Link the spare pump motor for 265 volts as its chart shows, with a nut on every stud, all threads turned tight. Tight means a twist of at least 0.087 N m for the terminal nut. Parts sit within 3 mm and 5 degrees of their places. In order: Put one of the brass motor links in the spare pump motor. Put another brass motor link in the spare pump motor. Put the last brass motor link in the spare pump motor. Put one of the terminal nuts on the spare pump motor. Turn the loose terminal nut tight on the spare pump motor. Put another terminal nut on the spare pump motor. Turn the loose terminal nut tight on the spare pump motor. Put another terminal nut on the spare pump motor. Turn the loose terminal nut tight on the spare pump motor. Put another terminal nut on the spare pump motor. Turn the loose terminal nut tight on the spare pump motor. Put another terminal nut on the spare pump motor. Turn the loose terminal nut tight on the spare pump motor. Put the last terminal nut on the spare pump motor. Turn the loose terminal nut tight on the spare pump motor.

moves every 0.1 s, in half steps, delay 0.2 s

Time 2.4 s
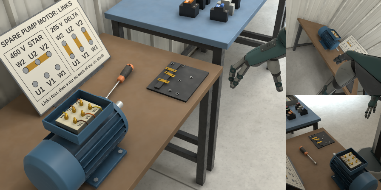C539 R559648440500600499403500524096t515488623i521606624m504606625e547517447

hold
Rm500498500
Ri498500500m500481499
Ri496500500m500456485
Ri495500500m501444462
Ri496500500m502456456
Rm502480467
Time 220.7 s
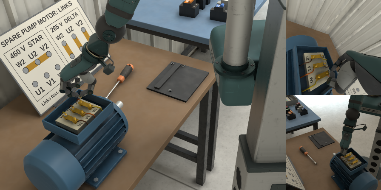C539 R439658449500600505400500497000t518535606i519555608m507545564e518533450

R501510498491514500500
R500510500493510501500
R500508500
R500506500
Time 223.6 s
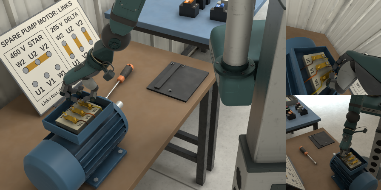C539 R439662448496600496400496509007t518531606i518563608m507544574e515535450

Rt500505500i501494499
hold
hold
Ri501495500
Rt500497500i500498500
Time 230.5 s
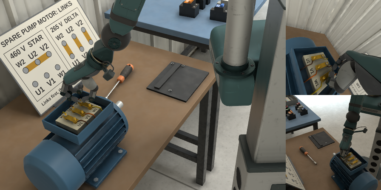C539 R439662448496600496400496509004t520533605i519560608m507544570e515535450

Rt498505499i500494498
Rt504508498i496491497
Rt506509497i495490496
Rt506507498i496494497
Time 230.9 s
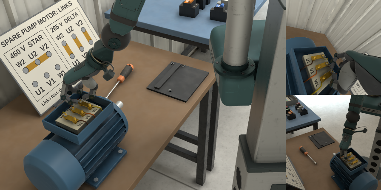C539 R439662448496600496400496509000t510536605i527556608m507544570e515535450

Rt507507498i496494497
Rt507507497
Rt507507496i496494496
hold
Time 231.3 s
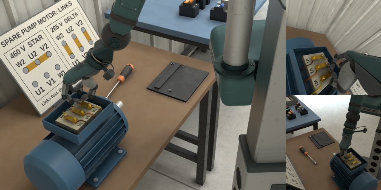C539 R439662448496600496401496509000t512537607i525554609m507544570e516535450

Rt506508495
Ri498493496
Rt506508496
hold
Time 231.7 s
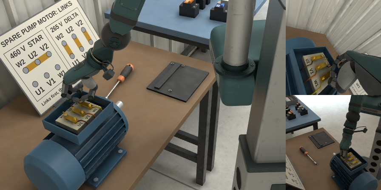C539 R439662448496600496401496509000t516536607i521555609m507544570e516535450

Rt504499499i499502499
Rt503498499i499505500
Rt502497499i499505500
Rt497498499i502504500
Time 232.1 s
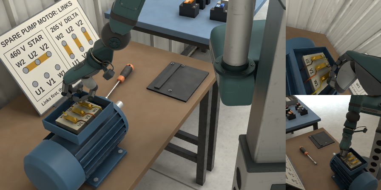C539 R439662448496600496401496509000t519535607i519556609m507544570e516535450

Rt492499500i506500500
Rt489501500i509497500
Rt491502501i507496500
Rt497504500i503495499
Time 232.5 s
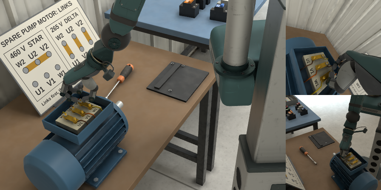C539 R439662448496600496400496509004t518533605i521561609m507544570e515535450

Rt502507499i497492498
Rt506509497i495491496
Rt506507498
Rt506507497
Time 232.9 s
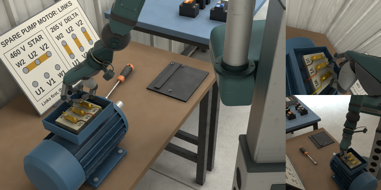C539 R439662448496600496400496509000t511537606i526555608m507544570e515535450

Ri496494496
Rt506507496
Rt506507496
Rt506508495i497493495
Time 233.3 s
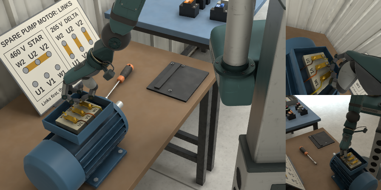C539 R439662448496600496400496509000t513537607i525554609m507544570e516535450

Rt505508495i497493496
Rt504508495
Rt504508495
Rt502500499i500501500
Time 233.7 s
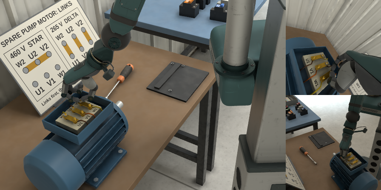C539 R439662448496600496401496509000t518536607i520556609m507544570e516535450

Rt503499499i500504500
Rt502498499i499505500
Rt499498499i500504500
Rt494498500i504501500
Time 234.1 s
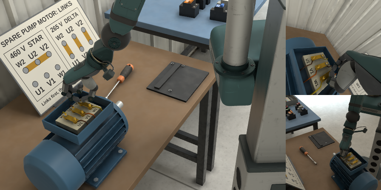C539 R439662448496600496400496509000t520535606i519557609m507544570e515535450

Rt490500500i508499500
Rt490501501i510497500
Rt494503500i506496499
Rt500506499i500493498
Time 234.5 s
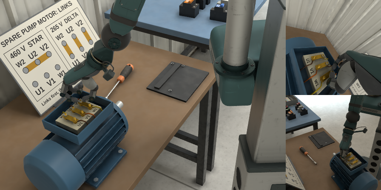C539 R439662448496600496400496509004t516533606i522560609m507544570e515535450

Rt505509498i495490497
Rt506509497i494490496
Rt507506498i496494497
hold
